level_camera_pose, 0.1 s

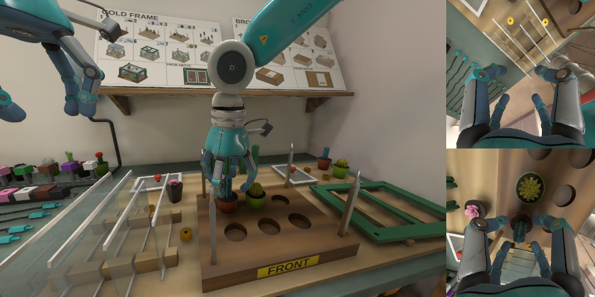R 9 162 284, 0 99 12, -38 11 -92, 55, tips 0 -35 123, 35 0 123, 0 34 123, -34 0 123. L -208 5 182, 0 100 0, 97 0 23, 63, tips 0 39 123, 38 0 123, 0 -38 123, -38 0 123. Base. Camera 1109, 0 29 96, 100 0 0
R502540321500599512462511408055t500500500i500500500m500500500r500500500 L448501296500600500597500523063t500500500i500500500m500500500r500500500 B500500500

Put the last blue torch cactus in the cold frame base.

R508532322499599514444511418061t500498500i503500500m500504500r497500500
